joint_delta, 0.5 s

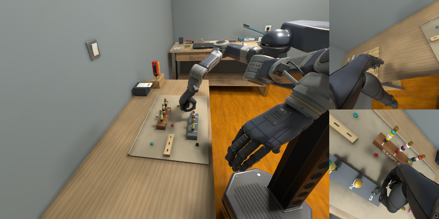R joints 65 88 -100 105 69 -73 63, 446 -285 874, -31 9 -95, 89 -31 -32, 0, tips 17 38 106, 19 52 108, 6 43 70, -10 41 62, -22 40 56. L joints -49 97 60 116 -75 -99 -63, 443 229 1087, 0 0 -100, -100 0 0, 96, tips 15 12 123, 21 -106 124, 4 -106 125, -13 -107 122, -28 -104 102. Torso joints 538. Base. Camera 669 457 1402, -9 -83 -55, -98 15 -8

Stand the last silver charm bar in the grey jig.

R558468426677188508697500t500502499i500498499m500500500r500500500l500500500 L500500501500501501500500 B500500500
